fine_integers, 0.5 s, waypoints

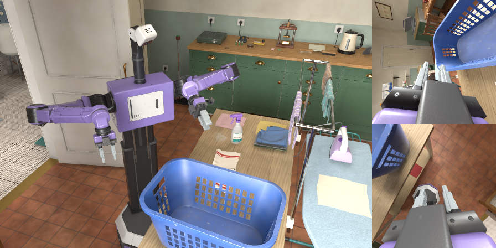R 389 -278 1141, 26 -1 -97, -3 -100 0, 41. L 545 148 1295, 90 -3 -43, -43 1 -90, 28. Base. Camera 1570 -437 2032, -77 36 -53, 43 90 -1
38868,-27832,114145,31124,-505,4127,4150,54480,14773,129515,-15072,15509,-9854,2824,0,0,0

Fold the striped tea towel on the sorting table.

38834,-27922,114222,31076,-492,4060,4150,54528,14745,129429,-15017,15588,-9907,2824,232,39,3173
